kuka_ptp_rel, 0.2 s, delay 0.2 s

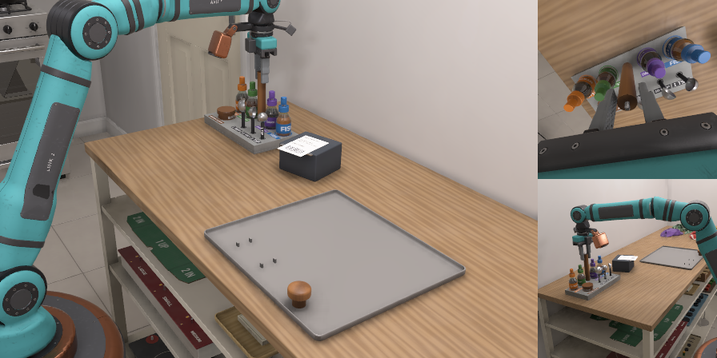R joints -29 22 72 0 85 -157, 783 392 165, 0 0 -100, 9 -100 0, 33. Base. Camera 275 -1255 680, 28 86 -44, 95 -30 0

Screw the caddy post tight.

PTP_REL {A1 0.00, A2 0.04, A3 -0.09, A4 0.00, A5 0.10, A6 11.80}
GRIP(18.1)
